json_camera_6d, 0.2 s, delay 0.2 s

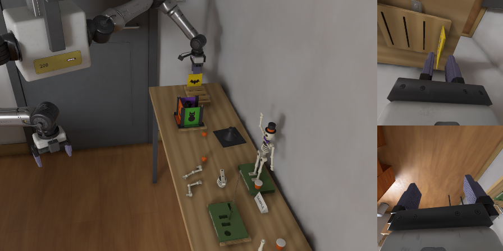R -472 106 1267, -7 78 62, 82 -31 49, 94. L 41 -317 2076, -7 79 61, -23 -61 76, 26. Base. Camera 1166, 7 -78 -62
{"right": {"position": [-0.472, 0.106, 1.267], "rotation": [-0.572, -0.538, 0.619, 0.817, -0.309, 0.486], "gripper": 0.094}, "left": {"position": [0.041, -0.317, 2.076], "rotation": [-0.970, 0.089, -0.228, -0.234, -0.611, 0.756], "gripper": 0.026}, "base": [0.000, 0.000, 0.000]}

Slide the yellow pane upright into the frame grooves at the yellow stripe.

{"right": {"position": [-0.472, 0.106, 1.267], "rotation": [-0.572, -0.538, 0.619, 0.817, -0.310, 0.486], "gripper": 0.094}, "left": {"position": [0.041, -0.312, 2.080], "rotation": [-0.970, 0.088, -0.225, -0.231, -0.612, 0.756], "gripper": 0.026}, "base": [0.000, 0.000, 0.000]}
